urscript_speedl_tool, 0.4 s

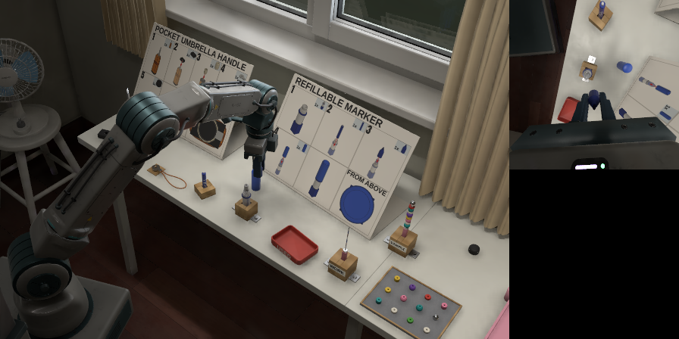R 17 1021 1191, 1 100 0, 28 0 96, 20. Camera 1887, 0 65 76, 100 0 0

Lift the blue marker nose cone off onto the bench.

speedl(in_tool([-0.117, 0.058, 0.057, 0.00, 0.00, 1.90]), a=5)
rq_move(222)
